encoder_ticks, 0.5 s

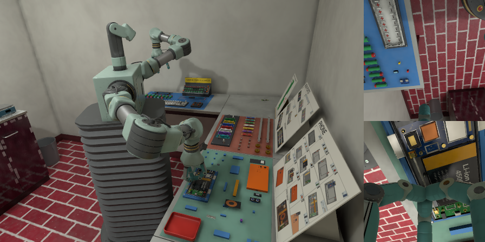R joints 95 70 -119 134 -131 84 -66, 325 -324 832, 0 0 -100, 31 -95 0, 0, tips 0 -5 133, 7 4 133, -6 4 133. L joints 109 23 63 108 21 128 86, 164 587 1123, 0 0 -100, 0 -100 0, 142, tips 0 82 147, 71 -41 147, -71 -41 147. Torso joints 345. Base. Camera 281 -1075 1450, 2 91 -42, 100 -4 -6
3128,2847,689,3575,554,3005,1298,0,0,-5,133,7,4,133,-6,4,133,3293,2315,2760,3272,2287,3504,3032,142,0,82,147,71,-41,147,-71,-41,147,345,0,0,2048

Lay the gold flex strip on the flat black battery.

3153,2854,699,3586,573,3032,1283,0,0,-3,131,3,2,130,-2,2,130,3293,2315,2761,3272,2288,3504,3032,142,0,82,147,71,-41,147,-71,-41,147,345,0,0,2048
